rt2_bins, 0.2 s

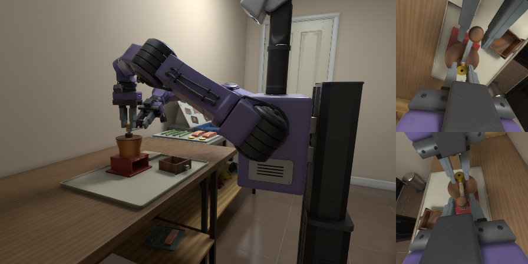R 562 -47 174, 2 84 -54, 100 -3 0, 35. L 565 29 183, 0 1 -100, -100 -9 0, 25. Base. Camera 20 779 324, 33 -92 -18, -94 -34 1

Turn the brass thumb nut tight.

0 128 128 128 128 128 128 160 128 128 128 128 129 84 254 128 128 128
